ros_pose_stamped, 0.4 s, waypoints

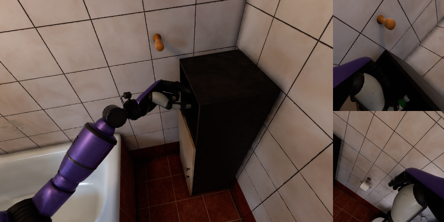R 758 98 521, 0 0 -100, 100 0 0, 168, tips 26 -19 216, 37 182 218, 7 183 219, -22 184 213, -49 181 180. L 881 872 178, 94 -24 -24, -26 -97 -3, 38, tips 27 -37 218, 26 -126 220, 11 -76 130, -18 -71 115, -37 -68 104. Camera 726 315 706, 6 69 -73, 98 -17 -8
right_pose: {position: {x: 0.7583, y: 0.0983, z: 0.5212}, orientation: {x: 0.708, y: 0.707, z: 0.002, w: 0.001}}
right_gripper: {position: 0.1680}
right_thumb: {thumb_x: 0.0262, thumb_y: -0.0185, thumb_z: 0.2162}
right_index: {index_x: 0.0369, index_y: 0.1823, index_z: 0.2183}
right_middle: {middle_x: 0.0069, middle_y: 0.1831, middle_z: 0.2193}
right_ring: {ring_x: -0.0219, ring_y: 0.1838, ring_z: 0.2128}
right_little: {little_x: -0.0491, little_y: 0.1807, little_z: 0.1800}
left_pose: {position: {x: 0.8811, y: 0.8715, z: 0.1785}, orientation: {x: 0.778, y: -0.111, z: 0.615, w: 0.067}}
left_gripper: {position: 0.0382}
left_thumb: {thumb_x: 0.0266, thumb_y: -0.0369, thumb_z: 0.2179}
left_index: {index_x: 0.0264, index_y: -0.1265, index_z: 0.2198}
left_middle: {middle_x: 0.0110, middle_y: -0.0763, middle_z: 0.1297}
left_ring: {ring_x: -0.0176, ring_y: -0.0705, ring_z: 0.1154}
left_little: {little_x: -0.0374, little_y: -0.0684, little_z: 0.1042}

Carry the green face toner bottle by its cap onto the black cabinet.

right_pose: {position: {x: 0.7584, y: 0.0977, z: 0.5211}, orientation: {x: 0.708, y: 0.707, z: 0.000, w: 0.000}}
left_pose: {position: {x: 0.9874, y: 0.8608, z: 0.1613}, orientation: {x: 0.774, y: -0.069, z: 0.628, w: 0.055}}
left_gripper: {position: 0.0383}
left_index: {index_x: 0.0261, index_y: -0.1263, index_z: 0.2198}
left_middle: {middle_x: 0.0108, middle_y: -0.0769, middle_z: 0.1298}
left_ring: {ring_x: -0.0180, ring_y: -0.0706, ring_z: 0.1152}
left_little: {little_x: -0.0372, little_y: -0.0684, little_z: 0.1041}
